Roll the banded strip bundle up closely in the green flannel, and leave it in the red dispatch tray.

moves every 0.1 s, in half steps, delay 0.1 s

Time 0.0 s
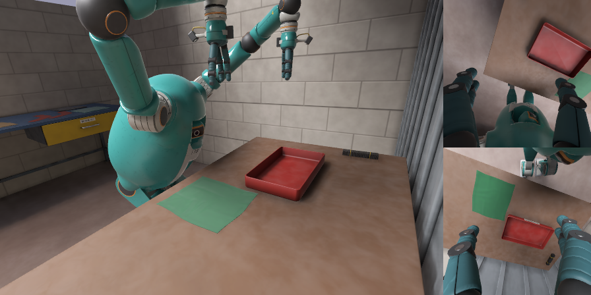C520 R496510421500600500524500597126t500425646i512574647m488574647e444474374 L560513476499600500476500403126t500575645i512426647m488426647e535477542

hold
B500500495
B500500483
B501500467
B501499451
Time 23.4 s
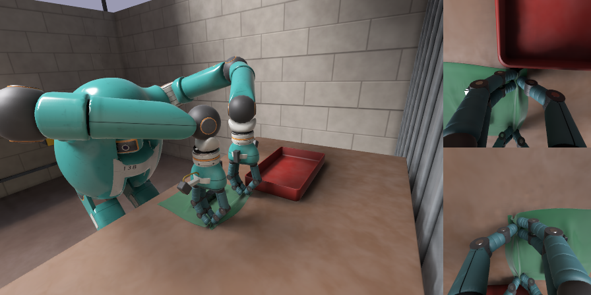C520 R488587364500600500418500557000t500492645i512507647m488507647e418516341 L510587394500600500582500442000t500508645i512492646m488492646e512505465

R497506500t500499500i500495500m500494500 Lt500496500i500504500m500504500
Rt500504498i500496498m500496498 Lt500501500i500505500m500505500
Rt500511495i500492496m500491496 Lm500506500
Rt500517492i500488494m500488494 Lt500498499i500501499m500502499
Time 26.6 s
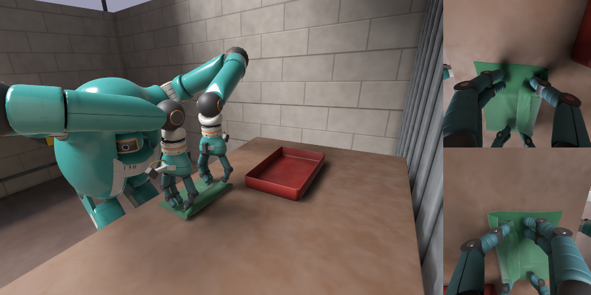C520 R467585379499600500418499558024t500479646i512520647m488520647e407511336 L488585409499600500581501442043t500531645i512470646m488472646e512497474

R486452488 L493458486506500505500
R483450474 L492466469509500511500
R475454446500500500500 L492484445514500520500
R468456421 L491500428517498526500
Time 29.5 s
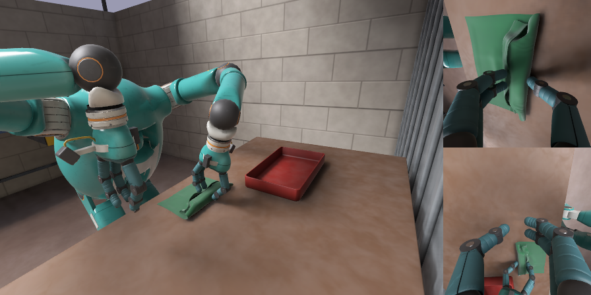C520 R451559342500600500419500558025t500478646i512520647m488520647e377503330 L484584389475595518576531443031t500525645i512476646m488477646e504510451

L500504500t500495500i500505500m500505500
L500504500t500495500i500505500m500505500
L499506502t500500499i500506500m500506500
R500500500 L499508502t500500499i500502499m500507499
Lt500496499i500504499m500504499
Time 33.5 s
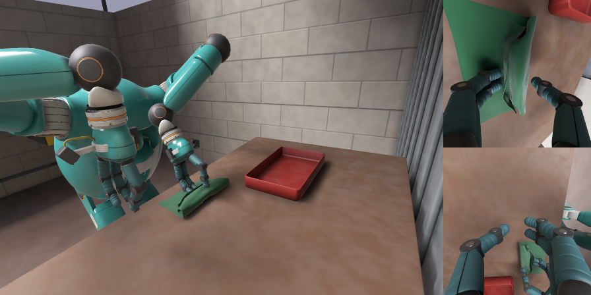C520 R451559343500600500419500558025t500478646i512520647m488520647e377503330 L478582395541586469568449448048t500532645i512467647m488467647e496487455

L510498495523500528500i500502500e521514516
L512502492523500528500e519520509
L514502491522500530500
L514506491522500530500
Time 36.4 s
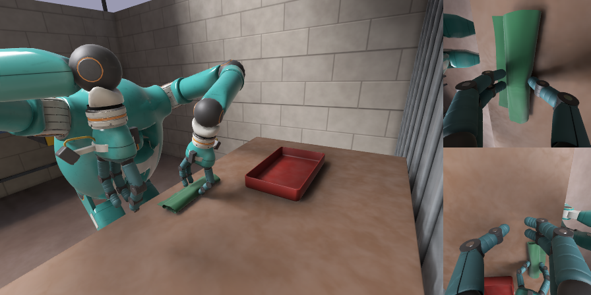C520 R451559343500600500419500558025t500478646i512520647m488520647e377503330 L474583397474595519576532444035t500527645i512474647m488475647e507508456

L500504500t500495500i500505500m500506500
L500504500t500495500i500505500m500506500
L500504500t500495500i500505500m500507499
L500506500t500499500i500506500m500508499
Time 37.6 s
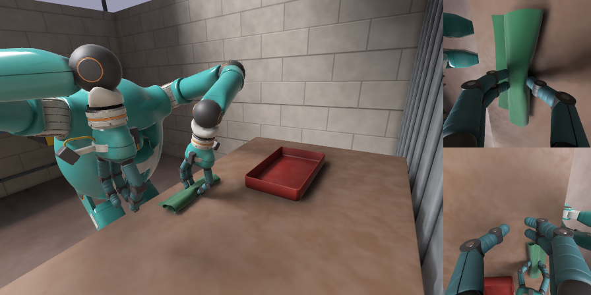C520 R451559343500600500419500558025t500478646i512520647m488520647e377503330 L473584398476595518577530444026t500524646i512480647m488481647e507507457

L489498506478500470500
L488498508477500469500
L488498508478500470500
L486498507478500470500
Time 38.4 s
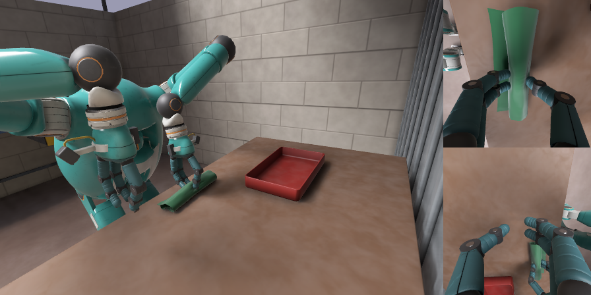C520 R451559343500600500419500558025t500478646i512520647m488520647e377503330 L470583400518597487579478443023t500523646i512482647m488482647e499487459

L490506505479498469500t500494499i500505499m500505499e477504469
L490510505478498470500t500495499m500505499e475510462
L490510505478500470500t500493498i500504498m500506498e479522457
L492512506481500473500t500492497i500505498m500506498e480530456
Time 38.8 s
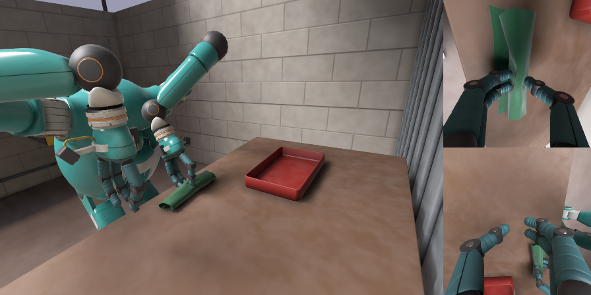C520 R451559343500600500419500558025t500478646i512520647m488520647e377503330 L468583402540587471571451449019t500521645i512484646m488484647e492485453

L495510503483498477500t500491497i500505498m500507498e480532459
L496508502491498486500t500491498i500505499e488522474
Lt500496500i500502500m500503499
Lt500497500i500501500m500502500
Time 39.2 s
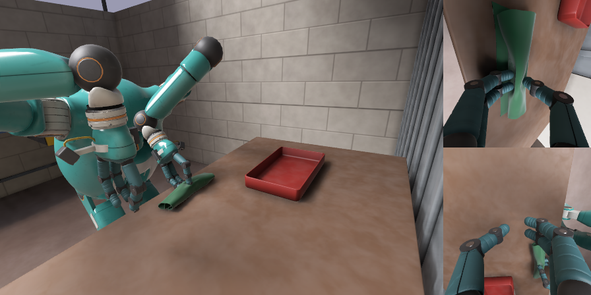C520 R451559343500600500419500558025t500478646i512520647m488520647e377503330 L467584402553576461562435456013t500518644i512487645m488487646e489490446

Li500502500
hold
L503504500501500498500t500501500i500497500m500497500
L503502500500500497500t500508501i500489501m500488501
L501500498t500513501i500483501m500483501
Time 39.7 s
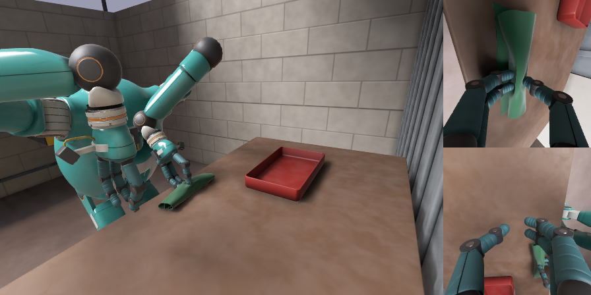C520 R451559343500600500419500558025t500478646i512520647m488520647e377503330 L467584402553575461561434456014t500518645i512486646m488487646e488490445

L500498500t500513500m500485500
L499494502503500503500t500508500i500491500
L497492503508500509500t500503500i500493500m500493500
L500494500512500516500i500494500m500494500
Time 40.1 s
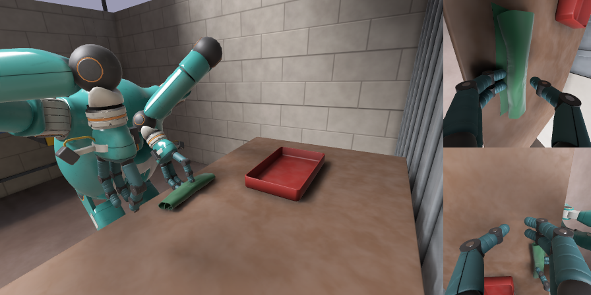C520 R451559342500600500419500558025t500478646i512520647m488520647e377503330 L467583403553575461561434456041t500532645i512473646m488473646e489490446

L505494497517500523500i500497500m500498500
L508496497522500527500i500499500
L508496497520500528500i500501500m500501500
L510496495520500528500e532506533
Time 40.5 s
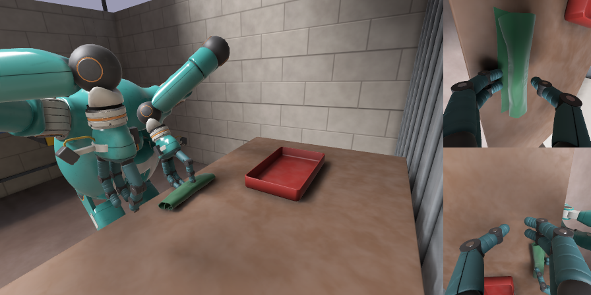C520 R451559343500600500419500558025t500478646i512520647m488520647e377503330 L467582403541587471570450449047t500532646i512468646m488468646e496490453

L511498494522500530500e529510528
L512502492522500530500
L514504491520500528500
L514506491520502528500
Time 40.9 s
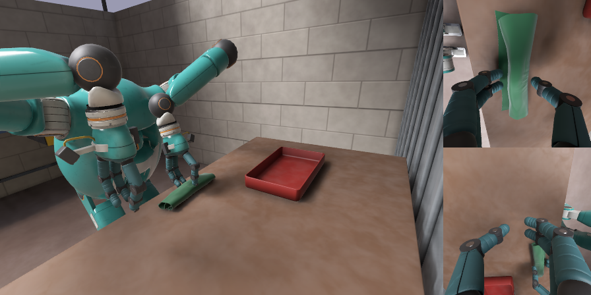C520 R451559343500600500419500558025t500478646i512520647m488520647e377503330 L468582402520597486578475443046t500532646i512469646m488469646e502492459

L512508492520502528500
L511516494517500526500
L504516498516500522500
L481492515512500516500
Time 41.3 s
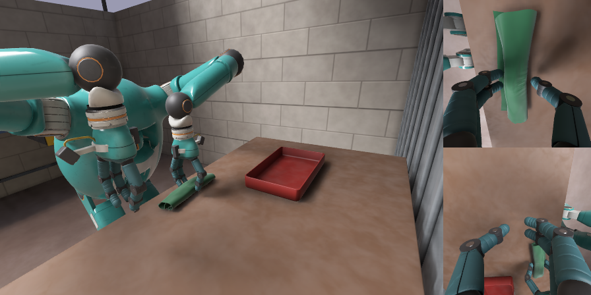C520 R451559343500600500419500558025t500478646i512520647m488520647e377503330 L470584400500600500581500441046t500532646i512469646m488469646e507500460

L454464531508500509500
L439466542500500500500
L442484542497500495500
L480498514494500492500
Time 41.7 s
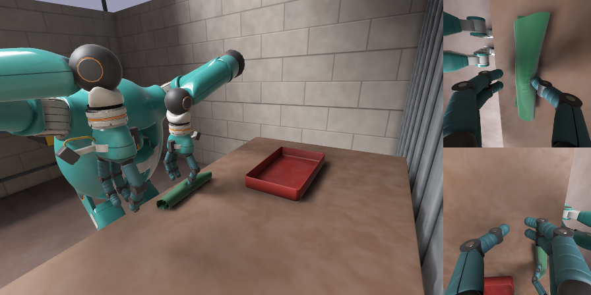C520 R451559343500600500419500558025t500478646i512520647m488520647e377503330 L462580406493600506580509441047t500533646i512469646m488469646e507499461

L517506486494500492500e494492498
L530516478495500493500e497502495
L522522484497500495500e500506494
L512518492
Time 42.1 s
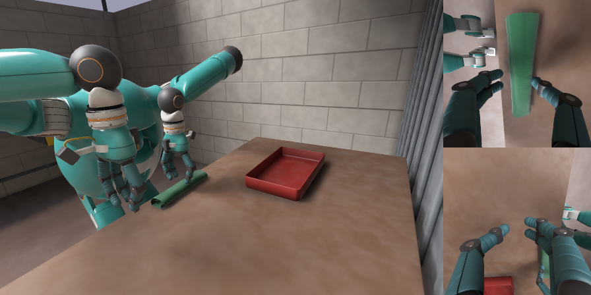C520 R451559343500600500419500558025t500478646i512520647m488520647e377503330 L462581406498600501581502441046t500532646i512469646m488469646e506497461

L504510498498500499500
hold
L500500500
hold
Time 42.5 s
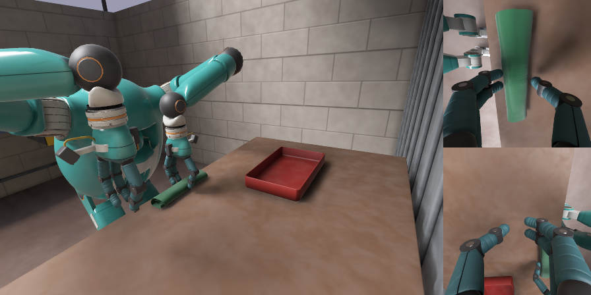C520 R451559343500600500419500558025t500478646i512520647m488520647e377503330 L464583405500600500581500441046t500532646i512469646m488469646e506498460

hold
L499504502t500495500i500504500m500504500
L496508502i500505500
L495512503500498500500t500495500m500505500
L496512502t500494500i500505500m500505500
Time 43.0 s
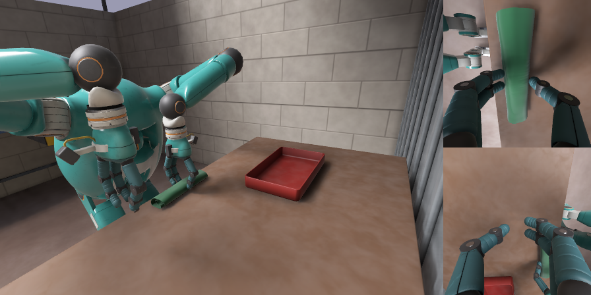C520 R451559343500600500419500558025t500478646i512520647m488520647e377503330 L463584405500600500581500441039t500528646i512472646m488472646e506498460

L497510503498498499500t500495500i500505500
L497506503t500495500i500505500m500504500
L499502502t500494500i500505500m500504500
Li500505500m500504500
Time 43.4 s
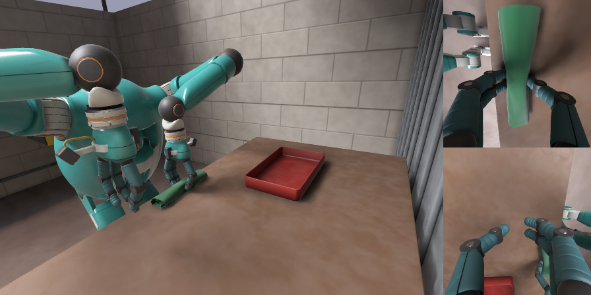C520 R451559343500600500419500558025t500478646i512520647m488520647e377503330 L463586405500600500582499442029t500523646i512477647m488476646e506499460

Lt500498499i500505500m500504500
Lt500499499i500506500m500505500
L500502500i500507499m500505500
Li500508499m500506499
Lt500498499i500505499m500507499
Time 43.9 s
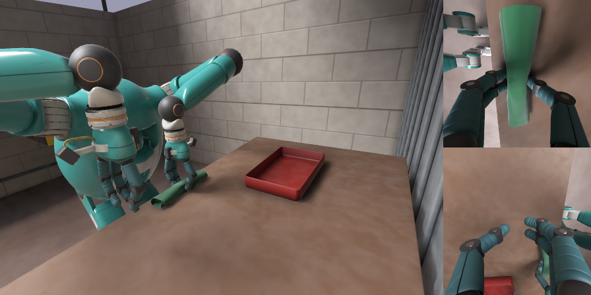C520 R451559343500600500419500558025t500478646i512520647m488520647e377503330 L463586405500600500582500442028t500524646i512478648m488479647e506499460

Li500503499
Lt500498499m500507499
L504488501t500490497i500509497m500508497
L511464502t500481493i500516494m500514494
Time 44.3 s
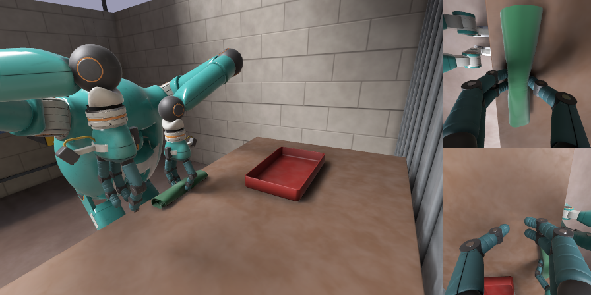C520 R451559343500600500419500558025t500478646i512520647m488520647e377503330 L463586405500600500582500442028t500526646i512479647m488480648e506499460

L516442503t500474490i500521492m500519492
L519428506
L529426509t500486494i500513495m500512496
L543438514t500493498i500508498m500508498
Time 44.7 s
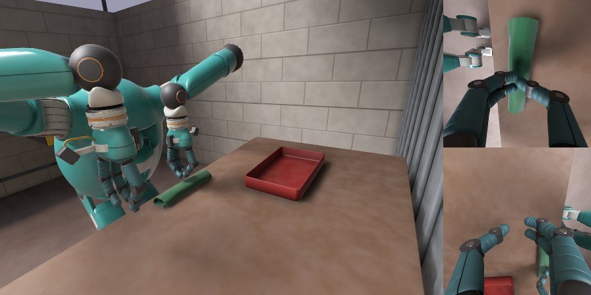C520 R451559343500600500419500558025t500478646i512520647m488520647e377503330 L466575406500600499582499442000t500505638i512496641m488495641e507494465

L565454520t500510507i500493505m500493505
L590474528t500508507i500495505m500495505
L609490534t500505505i500497504m500497504e527510569
L617500536t500499502i500502502m500502502e524514566
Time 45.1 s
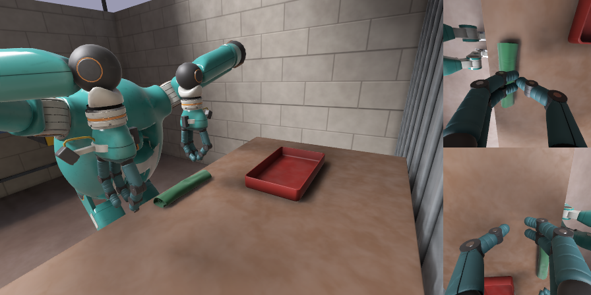C520 R451559342500600500419500558025t500478646i512520647m488520647e377503330 L479565410500600499581500442000t500510643i512493645m488493645e511492477

L619506535503500500500t500496500i500504500m500504500
L620508536t500496500
L619508537t500496498i500504498m500504498
L617506536t500488494i500510495m500510495
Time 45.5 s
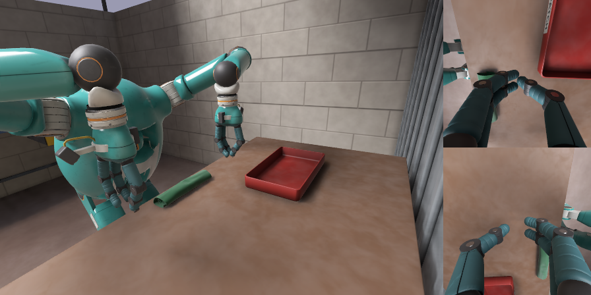C520 R451559343500600500419500558025t500478646i512520647m488520647e377503330 L505565417499600500581501442000t500508645i512495647m488495647e516496491

L616506535t500481489i500516492m500516492
L613506535e506514527
L594506529t500490495i500509496m500508496
L568502520t500497499i500503499m500503499
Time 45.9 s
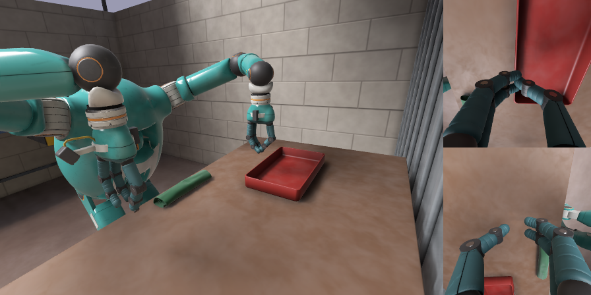C520 R451559343500600500419500558025t500478646i512520647m488520647e377503330 L530567425499600500581501442000t500503643i512499645m488499645e519501499

L540502511t500502501i500499501m500498501
L519500506t500502500
Li500499500
hold
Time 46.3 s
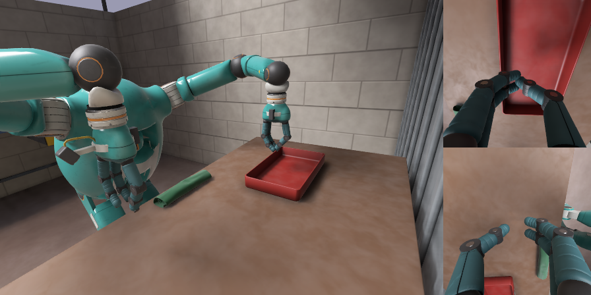C520 R451559343500600500419500558025t500478646i512520647m488520647e377503330 L540567428500600500581500442000t500506644i512498646m488497646e519502500

hold
Lm500501500
Lt500499500i500501500
L488500495t500502501i500498501m500498501
L465500488t500513502i500486502m500486502
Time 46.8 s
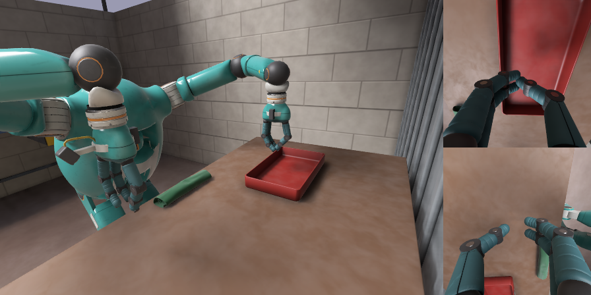C520 R451559343500600500419500558025t500478646i512520647m488520647e377503330 L540567428500600500581500442000t500506644i512497646m488498646e519502500

L433500479t500521502i500473501m500473501
L407500469t500526501i500477500m500477500
L393500465t500519500i500479499m500479499e491480474
L387500462e489478464
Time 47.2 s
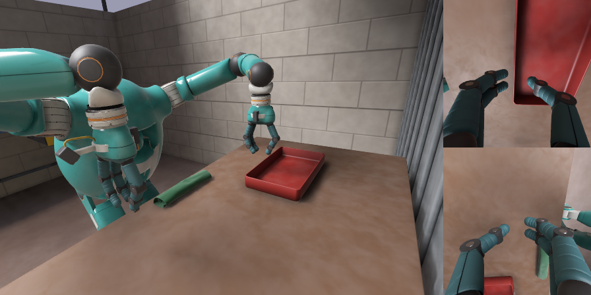C520 R451559343500600500419500558025t500478646i512520647m488520647e377503330 L524567423500600500581500442037t500529646i512475647m488475647e519501498

L386500464e489480458
L386500464e487482451
L386502464e485484444
L384502462499502502500e480484438
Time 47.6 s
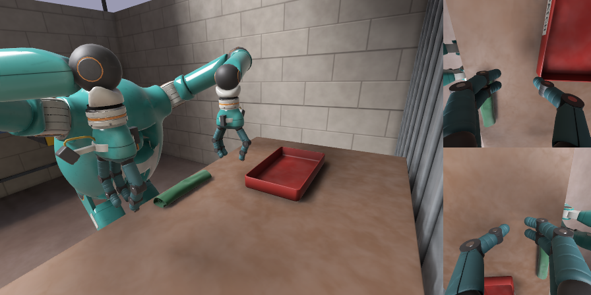C520 R451559343500600500419500558025t500478646i512520647m488520647e377503330 L500568416500600501582500442053t500536646i512465646m488465646e516496489

L386502464e473482431
L387504465
L402510470
L426524475
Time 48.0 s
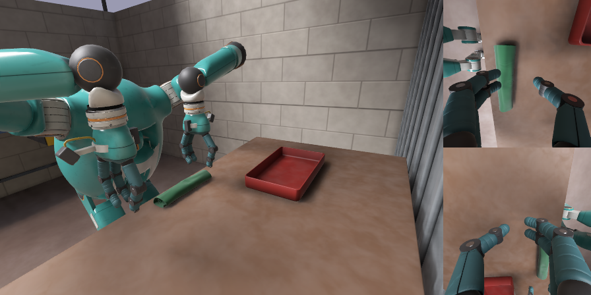C520 R451559343500600500419500558025t500478646i512520647m488520647e377503330 L475568408500600500581500441054t500536646i512465646m488465646e510492474

L451538483
L470546489
L483548496
L491544498
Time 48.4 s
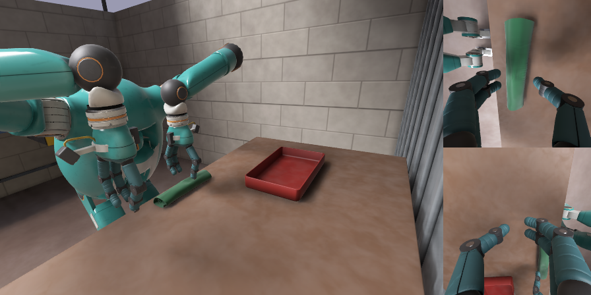C520 R451559343500600500419500558025t500478646i512520647m488520647e377503330 L465576405500600500581500441054t500536646i512465646m488465646e506494464

L496532499
L498516499
L500506500
hold
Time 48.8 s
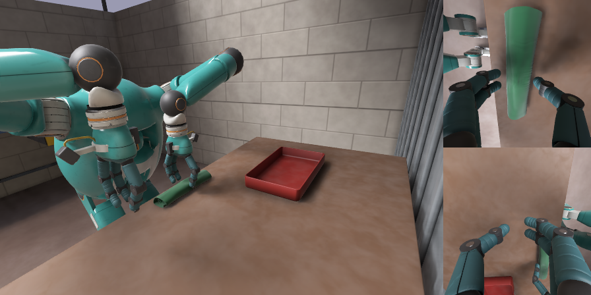C520 R451559343500600500419500558025t500478646i512520647m488520647e377503330 L464582405500600500581500441054t500536646i512465646m488465646e507498461

hold
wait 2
L500504500500502500500t500495500i500504500m500504500
L500510500i500505500m500505500
L500516500500502500500t500494500i500505500m500505500
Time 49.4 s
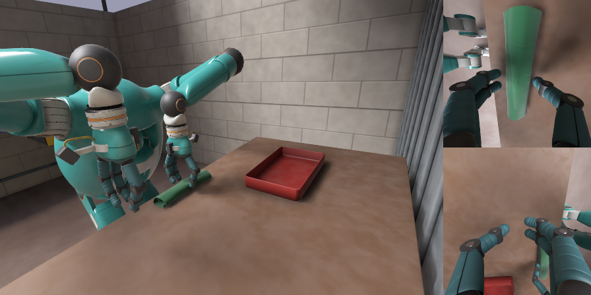C520 R451559343500600500419500558025t500478646i512520647m488520647e377503330 L465583405500600500581500441050t500534646i512467646m488467647e507498461

L501518498500502500500t500494500i500505500m500505500
L501514498t500494500i500505500m500505500
L500510500500502500500t500494500i500505500m500505500
L500506500t500494500i500505500m500505500
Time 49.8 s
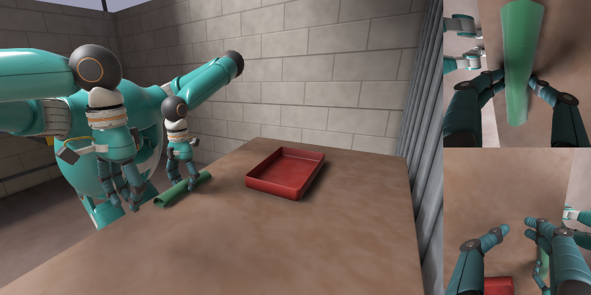C520 R451559343500600500419500558025t500478646i512520647m488520647e377503330 L465586405500600500580500440037t500527646i512472646m488473647e507500460

Lt500494500i500505500m500505500
Lt500494499i500505500m500505500
Lt500494499i500505500m500505500
Lt500498499i500505500m500505500
Li500506500m500506500
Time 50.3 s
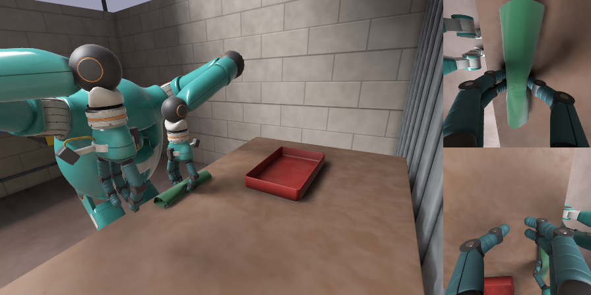C520 R451559343500600500419500558025t500478646i512520647m488520647e377503330 L465586405500600500580500439028t500523646i512477647m488478647e507501460

Li500507499
Lt500498499i500507499m500507499
Lt500498499i500507499m500507499
Lt500498499i500507499m500507499
Lt500498499i500507499m500507499
Lt500498499i500508499m500503499
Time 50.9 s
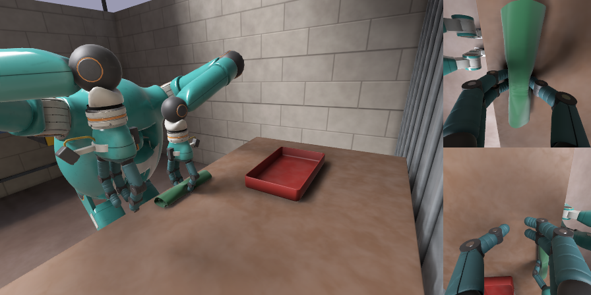C520 R451559343500600500419500558025t500478646i512520647m488520647e377503330 L465586405500600500580500439028t500526646i512480648m488481647e507501460

Lt500498499m500502499
Li500503499m500503499
Lt500489497i500509496m500509497
Lt500480493i500516493m500516494
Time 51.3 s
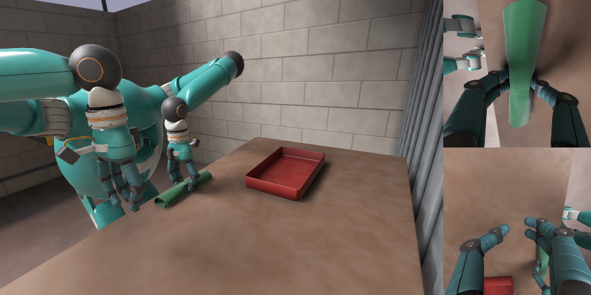C520 R451559343500600500419500558025t500478646i512520647m488520647e377503330 L465586405500600500580500439028t500528646i512482648m488482647e507501460

Lt500474490i500521491m500521492
Lm500520492
hold
hold
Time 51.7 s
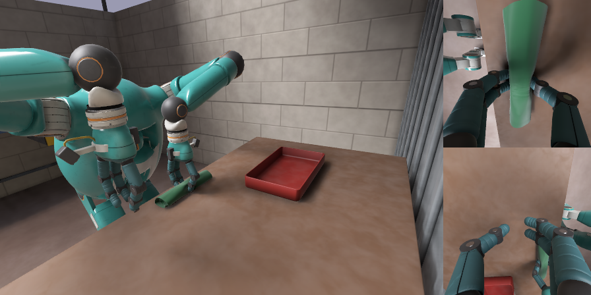C520 R451559343500600500419500558025t500478646i512520647m488520647e377503330 L465586405500600500580500439027t500527646i512482647m488483647e507501460

L500498500
L500492500
L500484500
L500476500e496482507
L503470500e496478510
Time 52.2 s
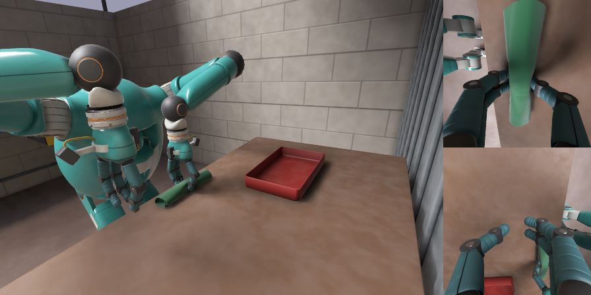C520 R451559342500600500419500558025t500478646i512520647m488520647e377503330 L465585405500600500580500439027t500527646i512482647m488483647e507500460

L504468501
L504470501
L502478501
L500486500
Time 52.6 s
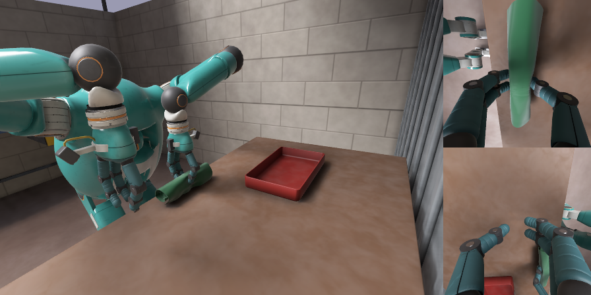C520 R451559343500600500419500558025t500478646i512520647m488520647e377503330 L465579405500600500580500439027t500527646i512482647m488483647e507496463

L500492500
hold
hold
hold
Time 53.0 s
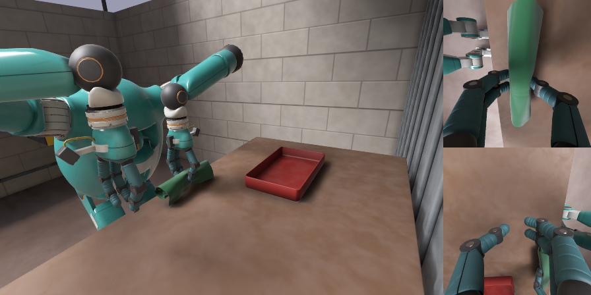C520 R451559342500600500419500558025t500478646i512520647m488520647e377503330 L465578405500600500580500439027t500527646i512482647m488483647e507495463

hold
hold
L503494500
L514476505
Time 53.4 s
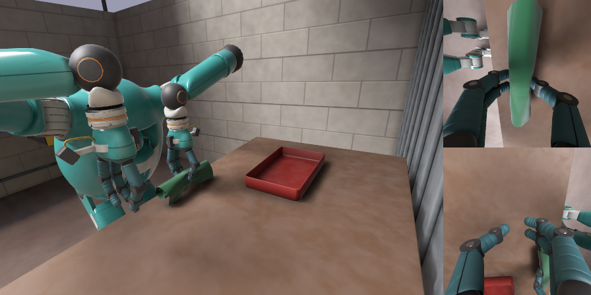C520 R451559342500600500419500558025t500478646i512520647m488520647e377503330 L466578405500600500580500439027t500527646i512482647m488483647e507495463

L529456509
L542444516
L555444519
L575460523
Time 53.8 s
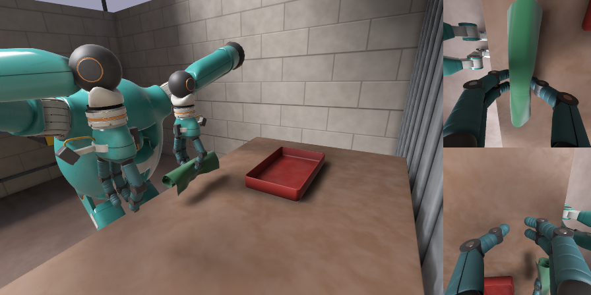C520 R451559343500600500419500558025t500478646i512520647m488520647e377503330 L473569407500600500580500439027t500527646i512482647m488483647e508493469

L594478529498498499500
L607494535e525510569
L612500536e523516565
L612504536501498498500e520518560
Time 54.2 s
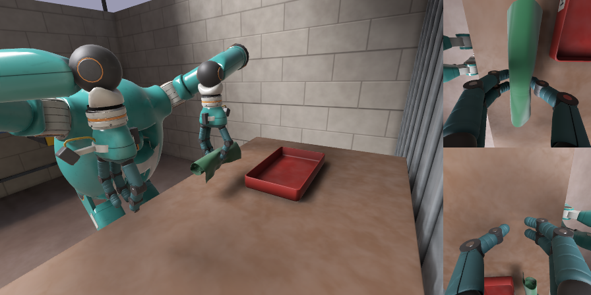C520 R451559343500600500419500558025t500478646i512520647m488520647e377503330 L493565414500600499580500440027t500527646i512482647m488483647e514493483

L612504536e516520551
L613504538e513520546
L612504536500498500500e510518540
L612504536e508516531
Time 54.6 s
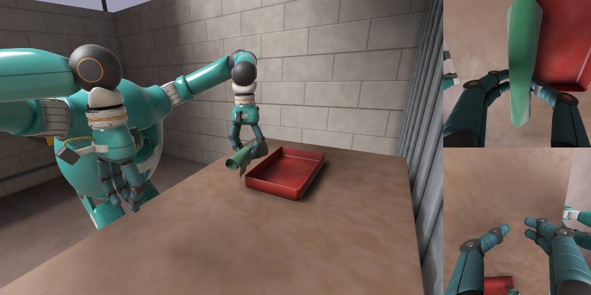C520 R451559343500600500419500558025t500478646i512520647m488520647e377503330 L517566421500600500581500441027t500527646i512482647m488483647e517498495

L606502534e506514524
L583502527
L555500519501498498500
L529498509
